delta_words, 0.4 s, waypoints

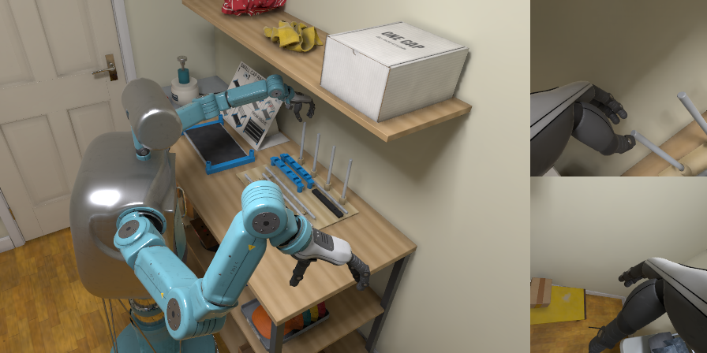R 135 610 471, 9 100 0, 100 -9 -2, 96, tips 15 -12 123, 21 106 124, 4 106 125. L 198 865 1507, 20 97 13, -83 24 -51, 30, tips 15 -24 124, 24 -68 126, 6 -70 125. Base. Camera 1122, 2 62 78, 100 -4 0

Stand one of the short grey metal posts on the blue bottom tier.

R right 0 L right 0 close 4t500498500i500500500m500503499 B500500500
